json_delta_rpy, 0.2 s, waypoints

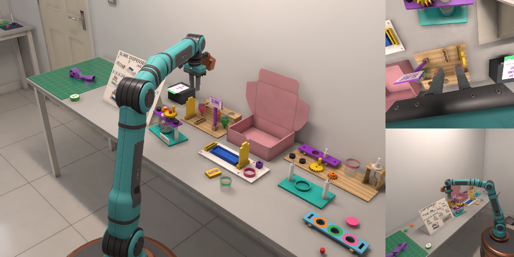R 729 279 1006, 0 -1 -100, -1 100 -1, 28. Base. Camera -519 -999 1838, 60 62 -51, 72 -69 0

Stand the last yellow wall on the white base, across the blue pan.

{"arm": {"position": {"x": 14.0, "y": 45.6, "z": -36.2}, "rotation": {"roll": 0.6, "pitch": -0.1, "yaw": 0.0}}}
